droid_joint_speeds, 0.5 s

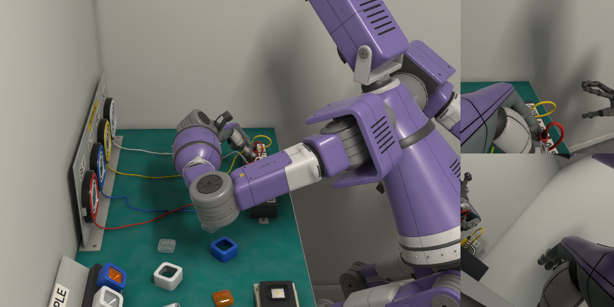R joints -29 13 -3 134 7 37 -3, 298 -161 22, 93 16 -34, 34 6 94, 96, tips 15 -12 123, 21 106 124, 4 106 125, -13 107 122. L joints 92 58 -62 109 121 -63 -2, 408 84 89, -58 -40 -71, -57 82 1, 2, tips 14 -34 125, 16 -57 126, 7 -45 62, -10 -43 55. Torso joints 317. Base. Camera -412 1272 954, 52 -68 -52, -79 -61 2

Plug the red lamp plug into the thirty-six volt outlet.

[0.00, 0.00, 0.00, 0.00, 0.00, 0.00, 0.00, 0.00, 0.000, 0.000, 0.000, 0.000, 0.000, 0.000, 0.000, 0.000, 0.000, 0.000, 0.000, 0.000, -0.01, -0.02, -0.02, -0.02, -0.03, -0.01, 0.01, 1.00, 0.000, 0.000, 0.000, 0.000, 0.000, 0.000, 0.000, 0.000, 0.000, 0.000, 0.000, 0.000, 0.000, 0.000, 0.000, 0.000]
